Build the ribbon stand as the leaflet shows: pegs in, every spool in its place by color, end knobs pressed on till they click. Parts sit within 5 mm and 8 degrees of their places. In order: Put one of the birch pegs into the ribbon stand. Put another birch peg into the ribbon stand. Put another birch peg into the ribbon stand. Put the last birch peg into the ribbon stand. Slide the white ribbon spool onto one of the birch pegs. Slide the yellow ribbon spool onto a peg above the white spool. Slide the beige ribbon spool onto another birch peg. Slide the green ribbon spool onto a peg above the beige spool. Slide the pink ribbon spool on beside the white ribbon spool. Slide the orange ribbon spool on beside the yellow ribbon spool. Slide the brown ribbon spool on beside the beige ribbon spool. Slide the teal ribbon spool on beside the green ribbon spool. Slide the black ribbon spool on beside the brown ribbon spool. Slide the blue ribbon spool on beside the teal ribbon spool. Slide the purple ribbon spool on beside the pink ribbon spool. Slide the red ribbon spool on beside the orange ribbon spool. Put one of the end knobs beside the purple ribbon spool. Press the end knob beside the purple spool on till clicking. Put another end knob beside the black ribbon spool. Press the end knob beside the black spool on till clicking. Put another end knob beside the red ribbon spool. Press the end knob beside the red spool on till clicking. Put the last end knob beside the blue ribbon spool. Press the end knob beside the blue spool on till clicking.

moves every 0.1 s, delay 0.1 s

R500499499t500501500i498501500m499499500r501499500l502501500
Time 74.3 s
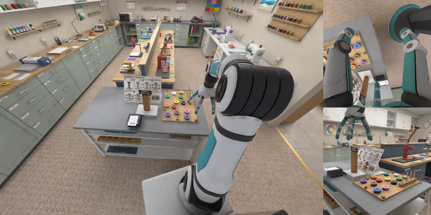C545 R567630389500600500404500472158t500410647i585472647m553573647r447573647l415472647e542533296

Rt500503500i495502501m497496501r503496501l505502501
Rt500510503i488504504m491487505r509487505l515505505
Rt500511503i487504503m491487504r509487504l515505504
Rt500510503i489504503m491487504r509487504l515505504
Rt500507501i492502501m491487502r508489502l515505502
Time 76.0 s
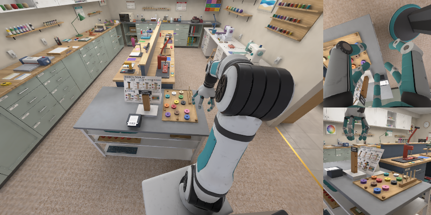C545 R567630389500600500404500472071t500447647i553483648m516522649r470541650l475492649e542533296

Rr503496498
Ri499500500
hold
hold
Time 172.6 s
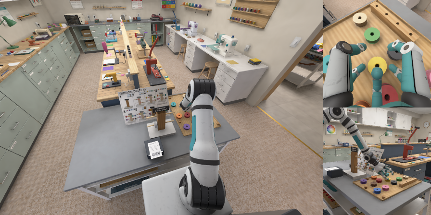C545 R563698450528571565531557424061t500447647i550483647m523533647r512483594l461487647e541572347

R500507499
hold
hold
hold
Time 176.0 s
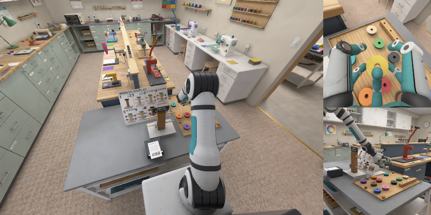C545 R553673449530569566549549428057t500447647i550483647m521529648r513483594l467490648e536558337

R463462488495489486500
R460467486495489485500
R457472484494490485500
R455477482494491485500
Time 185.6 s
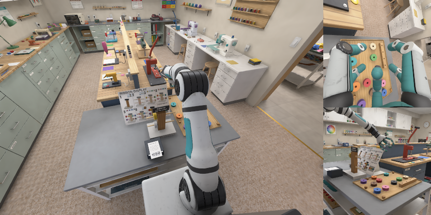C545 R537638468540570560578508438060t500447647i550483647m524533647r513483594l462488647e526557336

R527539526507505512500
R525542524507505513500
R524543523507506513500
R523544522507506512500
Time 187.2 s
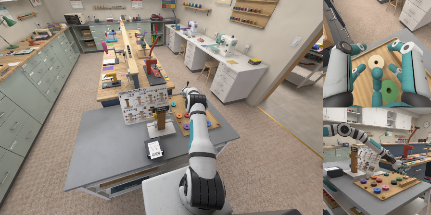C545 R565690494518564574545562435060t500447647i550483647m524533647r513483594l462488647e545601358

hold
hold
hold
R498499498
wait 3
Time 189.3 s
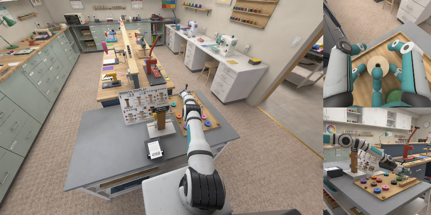C545 R565702500523564573540562433060t500447647i550483647m523532647r513483594l462488647e543620360

Rm497496500l505501500
Rm497496499l505501499
Rm497496499l505501499
Rm496495499l505502499
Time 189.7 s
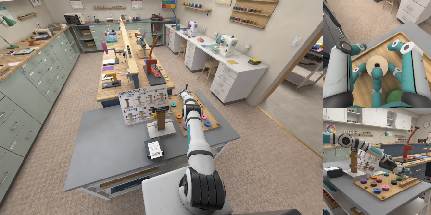C545 R565702500523564573540562433057t500447647i550483647m521529648r513483594l466489648e543620360

Rm496495498l505503499
Rm495495498l506504498
hold
Rm494496498l506505498
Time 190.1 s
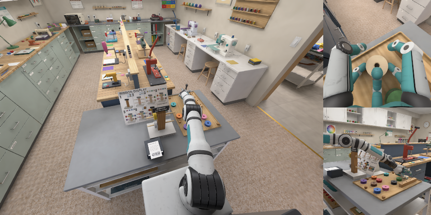C545 R565702500523564573540562433056t500447647i550483647m521527648r513483594l467489648e543620360

hold
R500497498
R500490498
R500483498
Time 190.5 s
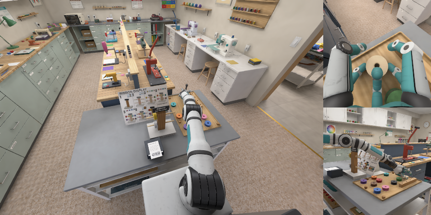C545 R565702499523564573540562433056t500447647i550483647m520528648r513483594l467489648e543620360

R500480498
R500483498
R500489498
hold
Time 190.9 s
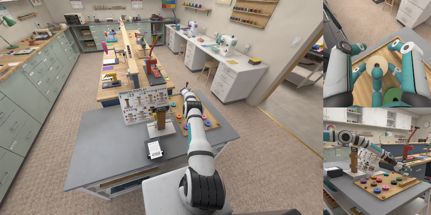C545 R565694499523564573540562433056t500447647i550483647m520528648r513483594l466489648e543613360

hold
hold
R500491497500500501500
R500484494501500503500
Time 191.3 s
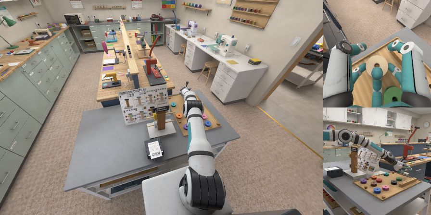C545 R565694499523564573540562433056t500447647i550483647m520528648r512483594l466489648e543612360

R499483487503499506500
R498489479504498510500
R498492476504498511500
R499494476504498511500
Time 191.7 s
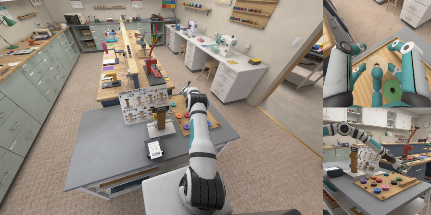C545 R565688495516563576535568436056t500447647i550483647m520528648r513483594l466489648e545599358

R498495476503498511500
R496496470502496513500
R495496463502495516500
R495496458501495517500
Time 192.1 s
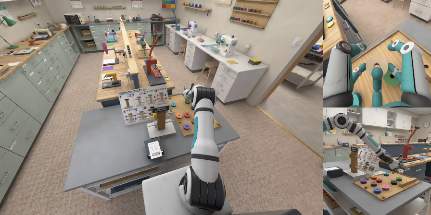C545 R564686485503561580525577441056t500447647i550483647m520528648r513483594l466490648e549587354

R495496458500495517500
R494496458499495518500
R494496457498495518500
R493495457497495518500
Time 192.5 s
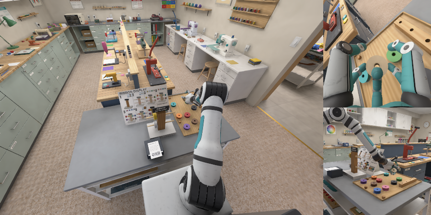C545 R561684467482558580508582443056t500447647i550483647m520528648r513483594l466490648e555575347

R493495458497495518500
R493495458497495518500
R493496457496495518500
R492496457495495517500
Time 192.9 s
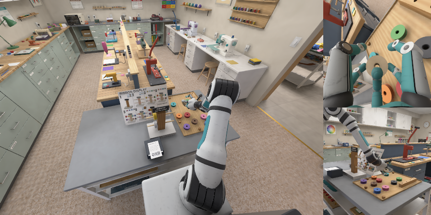C545 R557682446460552575488578439056t500447647i550483647m520528648r513483594l466490648e560569341

R492497457495495517500
R492498457495495517500
R492499457494495517500
R492499456493495517500
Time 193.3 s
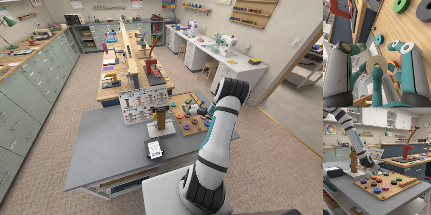C545 R553681430445546569475570433056t500447647i550483647m520528648r513483594l466490648e565565337

R492500456493495517500
R491501456493496517500
R491502456493496517500
R491503457493496516500
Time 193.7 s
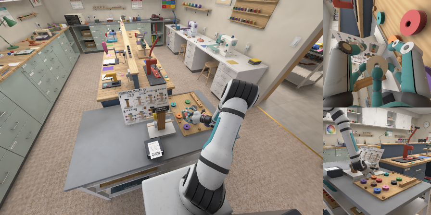C545 R549680410430537561463554425056t500447647i550483647m520528648r513483594l466490648e571565334

R491505459494496515500
R493505467495497511500
R495503478496497508500
R497501487
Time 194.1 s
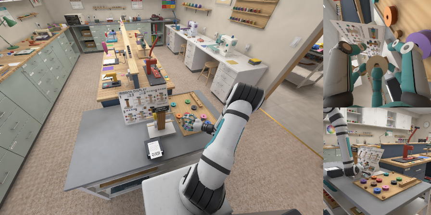C545 R544682392420526554456537418056t500447647i550483647m520528648r513483594l466490648e577569333

R498501494499499502500
R499500497
hold
hold
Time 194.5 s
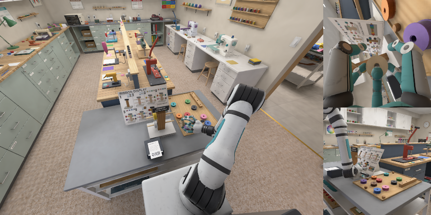C545 R544682390419524553456535417056t500447647i550483647m520528648r513483594l466490648e578570333

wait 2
R496502507500500501500
R492506516
R486509524500499502500
R483509526
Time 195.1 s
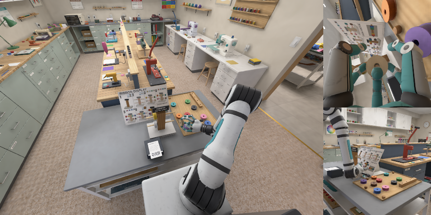C545 R543683393418523553456534417056t500447647i550483647m520528648r513483594l466490648e577572336

R482506517500500501500
R483502506
R485500499
R488499496
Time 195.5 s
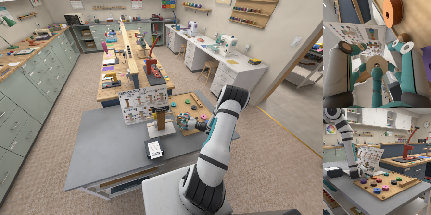C545 R536687401417522552456533416056t500447647i550483647m520528648r513483594l466490648e572576341

R488498496
R486498495
R479499493
R472499491
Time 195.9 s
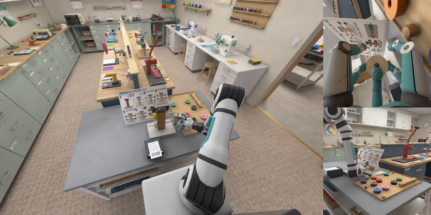C545 R529687400417522552456533417056t500447647i550483647m520528648r513483594l466490648e569575342

R470498490
R471498490
R478498492
R486499495
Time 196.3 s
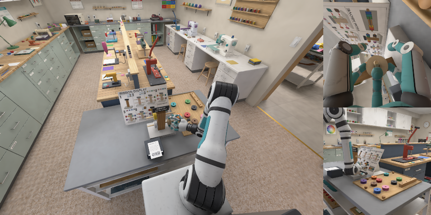C545 R517686396418522552456533417056t500447647i550483647m520528648r513483594l466490648e561573344

R493499497
R497499498
hold
hold
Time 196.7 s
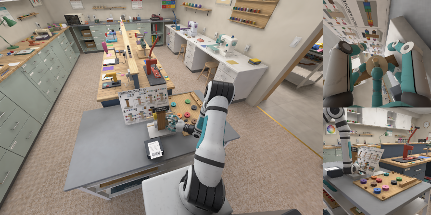C545 R513686395418522552456533417056t500447647i550483647m520528648r513483594l466489648e559573344

hold
Rm502503500l496499500
Rl497499500
Rm502502499l497499499
Rm502503500l497499500
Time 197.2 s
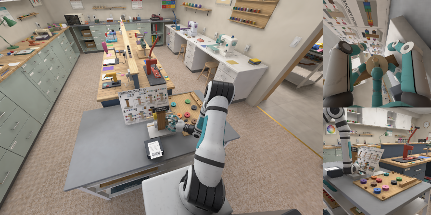C545 R513686395417522552456533417058t500447647i550483647m522530648r513483594l464489648e559573345

Rl498499500
Rm501502500l498499500
hold
hold
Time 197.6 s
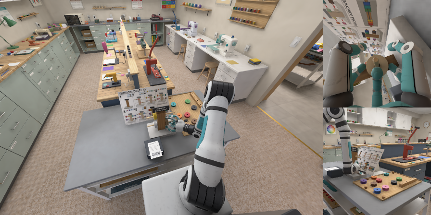C545 R513686395417522552456533417060t500447647i550483647m523532647r513483594l462488647e559573345

hold
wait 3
R501499500
hold
hold
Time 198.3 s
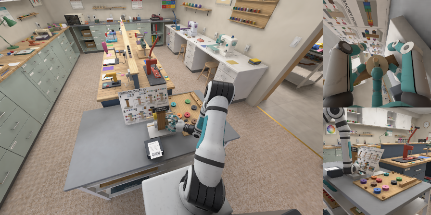C545 R513686395417522552456533417060t500447647i550483647m524532647r513483594l461488647e559573345

hold
R503497491
R507494484
R512492482
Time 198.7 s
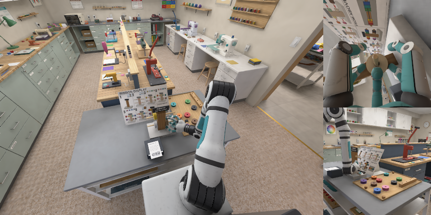C545 R514686393417522552456533417060t500447647i550483647m524532647r513483594l461488647e560572344

R517492483501500498500
R527492488502500495500
R536491495504500492500
R541492505506500488500
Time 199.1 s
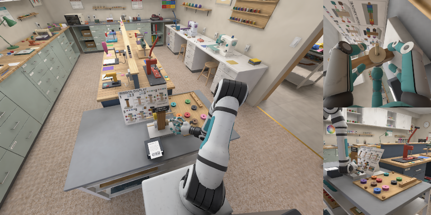C545 R523682387419525553457537418060t500447647i550483647m524532647r513483594l461488647e565568338

R540493515507500485500
R533495524508500483500
R526496530508499483500
R521497533507499483500
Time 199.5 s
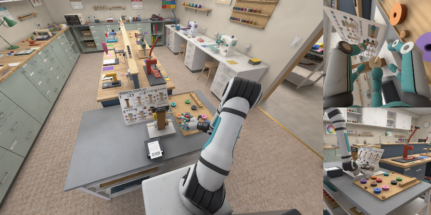C545 R539680395426536556468555423060t500447647i550483647m524532647r513483594l461488647e569562331

R518498535507499483500
R516498536507499484500
R515499536507500484500
R514501536508500483500
